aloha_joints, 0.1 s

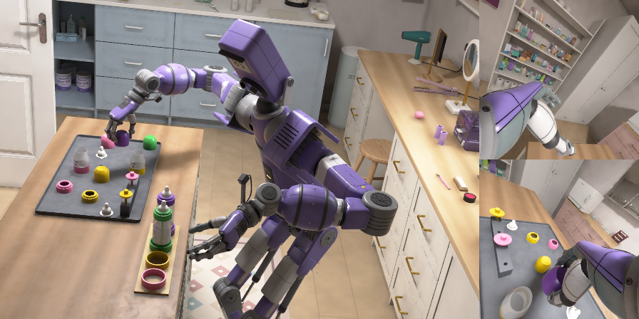R joints 139 109 -109 119 82 -60 5, 388 -441 142, 1 0 -100, 99 13 1, 46, tips 15 15 124, 24 76 125, 6 77 125, -10 43 56. L joints -27 80 53 132 24 -52 143, 512 380 258, 81 -40 -42, -44 -90 0, 80, tips 15 1 124, 24 -94 125, 6 -94 125, -10 -41 66. Torso joints 439. Base. Camera 1128 1507 1155, -48 -75 -46, -86 49 10
[-0.480, 1.389, 0.919, 2.307, 0.417, -0.904, 2.491, 0.84, 0.015, 0.001, 0.124, 0.024, -0.094, 0.125, 0.006, -0.094, 0.125, -0.010, -0.041, 0.066, 2.425, 1.896, -1.904, 2.081, 1.434, -1.040, 0.082, 0.48, 0.015, 0.015, 0.124, 0.024, 0.076, 0.125, 0.006, 0.077, 0.125, -0.010, 0.043, 0.056, 0.439, 0.000, 0.000, 0.000]

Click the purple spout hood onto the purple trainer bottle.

[-0.480, 1.389, 0.919, 2.307, 0.418, -0.904, 2.491, 0.84, 0.015, 0.001, 0.124, 0.024, -0.095, 0.126, 0.006, -0.094, 0.125, -0.010, -0.040, 0.066, 2.412, 1.804, -1.853, 2.162, 1.438, -1.077, 0.201, 0.33, 0.016, 0.029, 0.122, 0.024, 0.069, 0.124, 0.006, 0.070, 0.123, -0.010, 0.043, 0.056, 0.439, 0.000, 0.000, 0.000]
